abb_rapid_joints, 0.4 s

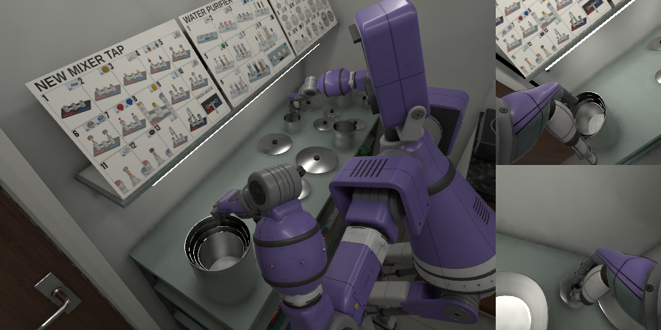R joints 117 53 -103 64 -119 45 -126, 680 -445 25, 7 -3 -100, 89 -44 8, 9, tips 15 33 124, 24 56 125, 6 58 125, -10 40 64. L joints 6 75 84 126 97 -111 23, 304 408 301, 0 0 -100, -100 0 0, 96, tips 15 12 123, 21 -106 124, 4 -106 125, -13 -107 122. Torso joints 363. Base. Camera -6 701 847, 52 -55 -65, -79 -60 -11
T_ROB_R: MoveAbsJ [117.3,53.1,-102.8,63.5,-118.6,44.6,-125.7], vmax, fine, tool0;
T_ROB_R: g_MoveTo 8.9;
T_ROB_R: Set_thumb [15.3,33.3,124.2];
T_ROB_R: Set_index [23.6,56.3,125.1];
T_ROB_R: Set_middle [6.1,58.0,125.2];
T_ROB_R: Set_ring [-9.9,40.5,64.4];
T_ROB_L: MoveAbsJ [5.9,75.0,84.1,126.4,97.1,-111.0,23.0], vmax, fine, tool0;
T_ROB_L: g_MoveTo 96.0;
T_ROB_L: Set_thumb [15.0,12.0,123.1];
T_ROB_L: Set_index [21.1,-105.7,124.2];
T_ROB_L: Set_middle [4.0,-106.2,125.3];
T_ROB_L: Set_ring [-12.6,-106.9,121.5];
Set_torso [362.9];
Set_base [0.0,0.0,0.0];

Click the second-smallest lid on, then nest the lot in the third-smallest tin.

T_ROB_R: MoveAbsJ [122.1,63.1,-102.2,78.3,-122.5,52.0,-121.0], vmax, fine, tool0;
T_ROB_R: g_MoveTo 0.0;
T_ROB_R: Set_thumb [15.2,39.9,122.3];
T_ROB_R: Set_index [22.9,52.0,123.9];
T_ROB_R: Set_middle [6.3,54.3,123.9];
T_ROB_R: Set_ring [-9.9,40.5,60.2];
T_ROB_L: MoveAbsJ [5.9,75.0,84.2,126.4,97.1,-111.0,23.1], vmax, fine, tool0;
Set_base [0.0,0.1,0.0];
